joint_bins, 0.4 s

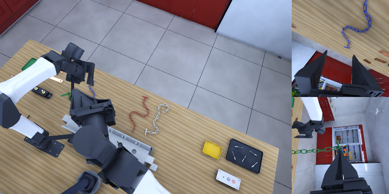R joints 81 -14 75 33 132 87, 202 54 1313, 78 62 -6, -2 11 99, 2. L joints 7 0 104 53 88 22, 386 239 932, 40 -8 -91, -21 96 -18, 75. Camera 54 -198 1788, 42 14 -90, 42 -90 6

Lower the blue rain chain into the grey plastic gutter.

127 114 163 105 127 128 0 128 128 128 128 128 128 255
